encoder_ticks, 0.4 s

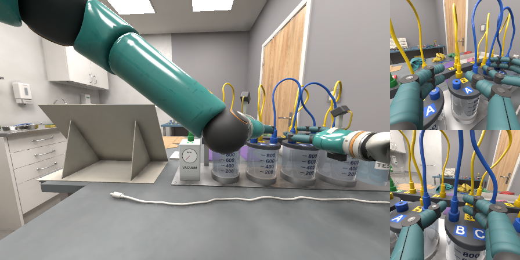R joints 80 63 -93 93 -46 -38 -136, 691 -194 170, 93 36 -1, 36 -93 10, 30, tips 0 -24 145, 12 23 146, -12 23 146. L joints 107 31 -112 96 -7 -66 -145, 639 -51 195, 94 -33 -5, -33 -94 -8, 39, tips 0 28 145, 12 -27 147, -12 -27 147. Torso joints 478. Base. Camera 198 22 242, 96 24 -14, 24 -97 0
2959,2761,990,3103,1529,1613,500,30,0,-24,145,12,23,146,-12,23,146,3265,2397,772,3140,1971,1295,401,39,0,28,145,12,-27,147,-12,-27,147,478,0,0,2048

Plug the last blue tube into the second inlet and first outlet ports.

2960,2765,989,3110,1533,1611,497,32,0,-26,145,12,24,146,-12,24,147,3267,2405,774,3149,1964,1297,406,39,0,29,145,12,-28,147,-12,-27,147,478,0,0,2048
